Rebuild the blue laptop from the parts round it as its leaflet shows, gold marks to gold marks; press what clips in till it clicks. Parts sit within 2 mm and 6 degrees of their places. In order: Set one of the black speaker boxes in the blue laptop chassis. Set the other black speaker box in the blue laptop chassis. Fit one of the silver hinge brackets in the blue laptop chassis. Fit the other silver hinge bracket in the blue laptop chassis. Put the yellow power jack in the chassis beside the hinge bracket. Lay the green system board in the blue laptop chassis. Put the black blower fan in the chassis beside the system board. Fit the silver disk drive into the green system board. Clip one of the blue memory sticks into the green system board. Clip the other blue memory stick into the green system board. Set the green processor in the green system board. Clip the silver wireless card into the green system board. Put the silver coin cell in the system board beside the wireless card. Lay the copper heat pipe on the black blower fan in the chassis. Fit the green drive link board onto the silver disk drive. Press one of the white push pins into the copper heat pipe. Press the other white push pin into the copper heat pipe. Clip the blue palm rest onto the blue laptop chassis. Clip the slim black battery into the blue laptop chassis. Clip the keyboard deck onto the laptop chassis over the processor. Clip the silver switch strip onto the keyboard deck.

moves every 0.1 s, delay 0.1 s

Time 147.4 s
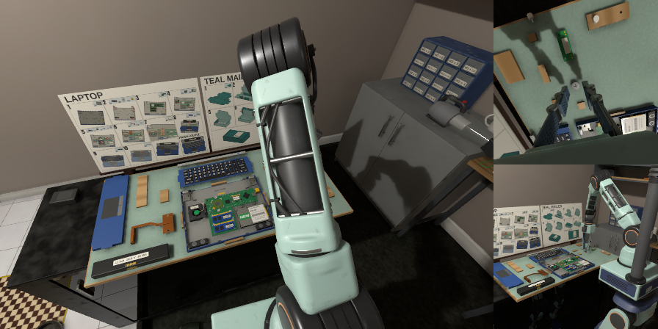C546 R544653393501600499529499404033e515528330

R500509500500501500500
R500508500
R500507500
R500505500
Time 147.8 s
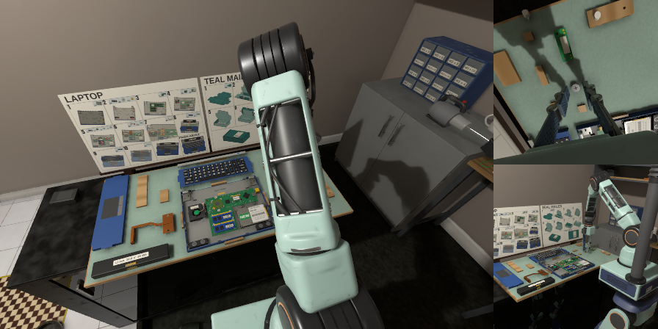C546 R544656393501600499528499404033e515530331

hold
R500501500
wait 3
R500500500500500500480
hold
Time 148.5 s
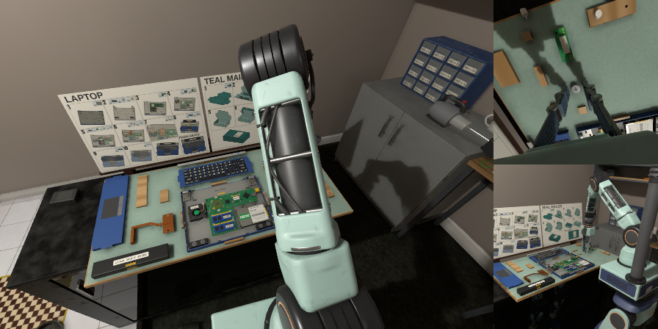C546 R544657393501600499528499404033e515531332

hold
hold
hold
hold
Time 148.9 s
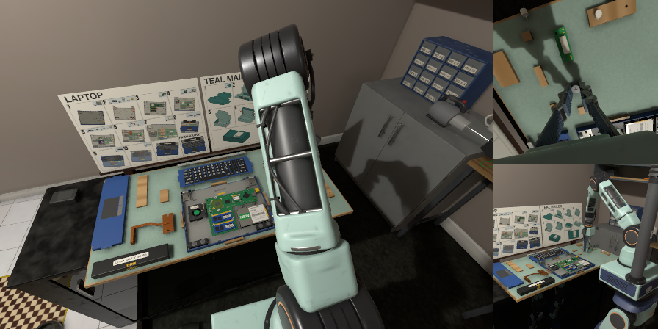C546 R544657393501600499528499404019e515531332

R500497500500500500493
R500493500
R495488497
R486484491500500500504e489488486
